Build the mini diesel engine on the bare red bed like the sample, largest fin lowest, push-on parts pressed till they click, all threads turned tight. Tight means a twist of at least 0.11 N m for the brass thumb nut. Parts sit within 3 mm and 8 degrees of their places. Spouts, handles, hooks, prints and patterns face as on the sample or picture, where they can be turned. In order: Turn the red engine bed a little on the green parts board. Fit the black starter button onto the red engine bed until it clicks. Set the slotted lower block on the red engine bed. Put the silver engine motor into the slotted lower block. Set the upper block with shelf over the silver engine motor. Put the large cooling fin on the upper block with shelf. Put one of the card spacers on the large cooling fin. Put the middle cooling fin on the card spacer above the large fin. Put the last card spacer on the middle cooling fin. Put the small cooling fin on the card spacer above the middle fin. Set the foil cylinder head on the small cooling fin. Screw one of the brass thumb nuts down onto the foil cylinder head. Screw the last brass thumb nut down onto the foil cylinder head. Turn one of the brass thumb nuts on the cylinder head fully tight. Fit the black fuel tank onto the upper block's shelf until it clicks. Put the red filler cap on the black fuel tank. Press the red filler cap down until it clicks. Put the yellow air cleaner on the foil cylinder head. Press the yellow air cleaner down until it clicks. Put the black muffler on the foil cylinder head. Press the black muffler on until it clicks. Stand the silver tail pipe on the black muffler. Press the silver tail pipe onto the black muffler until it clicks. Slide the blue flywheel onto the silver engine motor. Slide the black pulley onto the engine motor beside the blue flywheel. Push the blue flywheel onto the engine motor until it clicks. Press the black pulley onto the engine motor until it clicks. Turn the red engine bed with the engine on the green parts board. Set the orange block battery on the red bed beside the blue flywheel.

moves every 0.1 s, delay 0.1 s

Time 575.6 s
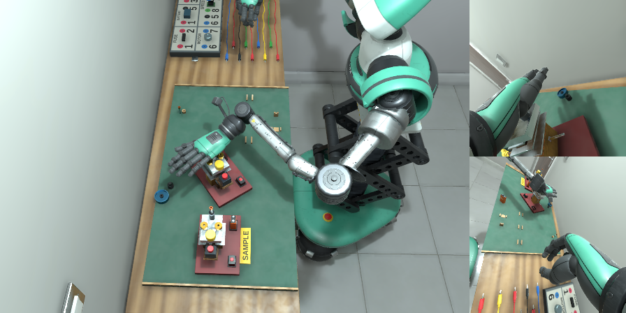C556 R511728550498600499448499415019t515530624i524564625m506564625r490540566l478539559e581712622 L467768426465589470569546556029t555396574i526357597m504347602r482355597l460378585e562742394

hold
hold
hold
hold
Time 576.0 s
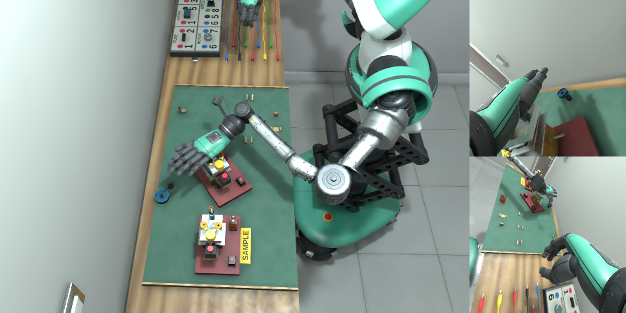C556 R511728550498600499448499415019t515530624i524564625m506564625r490540566l478539559e581712622 L467768426465589470569546556029t555396574i526357597m504347602r482355597l460378585e562742394

L500502499
L500504499
L501505499
L501506500
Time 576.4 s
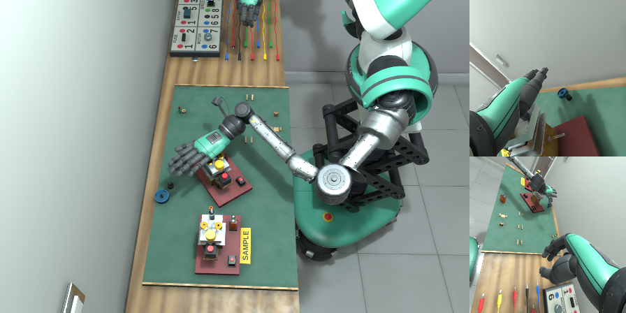C556 R511728550498600499448499415019t515530624i524564625m506564625r490540566l478539559e581712622 L467769426465589470569546556029t555396574i526357597m504347602r482355597l460378585e562742394

L500508499
L499509499499500501500
L500511498
L500513498
